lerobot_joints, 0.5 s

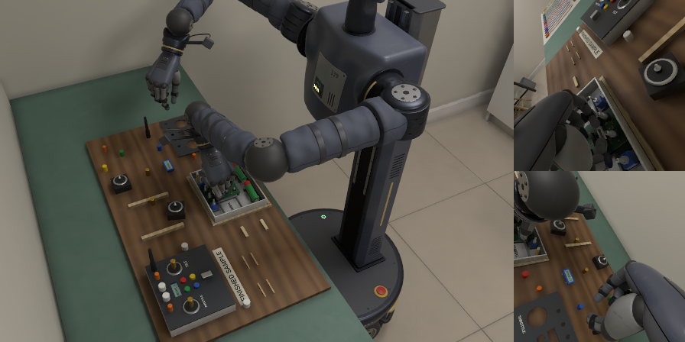R joints 114 75 -111 123 88 -52 14, 469 -253 165, 0 1 -100, 81 59 0, 8, tips 15 31 124, 16 62 126, 6 44 74, -10 40 66, -21 39 59. L joints 85 0 -103 85 87 -111 172, 441 1 23, -9 -5 -99, -4 -100 5, 8, tips 18 -31 106, 18 -62 108, 6 -45 62, -10 -43 56, -22 -42 51. Torso joints 632. Base. Camera 764 894 1018, -32 -64 -69, -90 44 1
{"right_j1.pos": 113.7, "right_j2.pos": 75.3, "right_j3.pos": -111.2, "right_j4.pos": 123.2, "right_j5.pos": 87.9, "right_j6.pos": -51.8, "right_j7.pos": 13.6, "right_grip.pos": 8, "right_thumb_x.pos": 14.9, "right_thumb_y.pos": 30.6, "right_thumb_z.pos": 124.2, "right_index_x.pos": 15.6, "right_index_y.pos": 62.4, "right_index_z.pos": 125.6, "right_middle_x.pos": 6.2, "right_middle_y.pos": 44.0, "right_middle_z.pos": 73.7, "right_ring_x.pos": -9.6, "right_ring_y.pos": 40.2, "right_ring_z.pos": 65.8, "right_little_x.pos": -21.1, "right_little_y.pos": 39.0, "right_little_z.pos": 59.4, "left_j1.pos": 85.1, "left_j2.pos": -0.1, "left_j3.pos": -103.4, "left_j4.pos": 84.8, "left_j5.pos": 86.8, "left_j6.pos": -110.6, "left_j7.pos": 171.8, "left_grip.pos": 8, "left_thumb_x.pos": 17.7, "left_thumb_y.pos": -31.0, "left_thumb_z.pos": 106.3, "left_index_x.pos": 17.8, "left_index_y.pos": -62.1, "left_index_z.pos": 107.7, "left_middle_x.pos": 6.3, "left_middle_y.pos": -44.9, "left_middle_z.pos": 62.4, "left_ring_x.pos": -10.0, "left_ring_y.pos": -42.7, "left_ring_z.pos": 56.0, "left_little_x.pos": -21.7, "left_little_y.pos": -41.6, "left_little_z.pos": 50.8, "t1.pos": 631.7, "forward.pos": 0.0, "left.pos": 0.0, "turn_left.pos": 0.0}

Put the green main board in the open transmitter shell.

{"right_j1.pos": 113.7, "right_j2.pos": 75.3, "right_j3.pos": -111.3, "right_j4.pos": 123.2, "right_j5.pos": 87.8, "right_j6.pos": -51.7, "right_j7.pos": 13.6, "right_grip.pos": 8, "right_thumb_x.pos": 14.7, "right_thumb_y.pos": 30.6, "right_thumb_z.pos": 124.2, "right_index_x.pos": 15.5, "right_index_y.pos": 62.2, "right_index_z.pos": 125.6, "right_middle_x.pos": 6.1, "right_middle_y.pos": 44.0, "right_middle_z.pos": 73.8, "right_ring_x.pos": -9.6, "right_ring_y.pos": 40.3, "right_ring_z.pos": 65.6, "right_little_x.pos": -20.9, "right_little_y.pos": 38.9, "right_little_z.pos": 59.4, "left_j1.pos": 86.1, "left_j2.pos": -0.4, "left_j3.pos": -104.5, "left_j4.pos": 84.7, "left_j5.pos": 88.0, "left_j6.pos": -109.7, "left_j7.pos": 171.7, "left_grip.pos": 14, "left_thumb_x.pos": 17.2, "left_thumb_y.pos": -26.4, "left_thumb_z.pos": 106.7, "left_index_x.pos": 17.3, "left_index_y.pos": -67.1, "left_index_z.pos": 107.6, "left_middle_x.pos": 6.3, "left_middle_y.pos": -44.9, "left_middle_z.pos": 62.3, "left_ring_x.pos": -10.1, "left_ring_y.pos": -42.3, "left_ring_z.pos": 56.0, "left_little_x.pos": -20.9, "left_little_y.pos": -40.8, "left_little_z.pos": 51.2, "t1.pos": 632.4, "forward.pos": 0.0, "left.pos": 0.0, "turn_left.pos": 0.0}
